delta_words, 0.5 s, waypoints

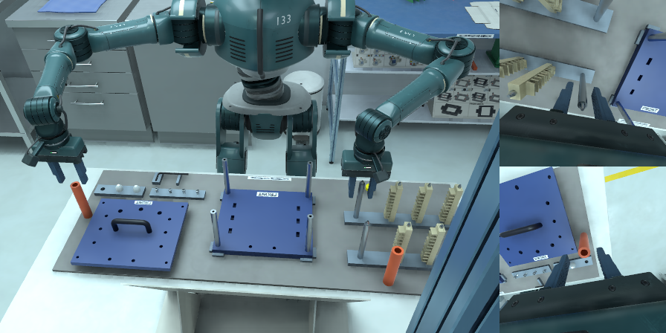R -484 747 803, 1 100 0, -99 1 11, 52. L 249 787 763, 0 100 0, -100 0 10, 36. Base. Camera 901, -3 67 74, 100 4 0

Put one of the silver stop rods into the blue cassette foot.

R left 1 down 9 near 1 tipaway 0 L away 1 tipaway 0 B500500500
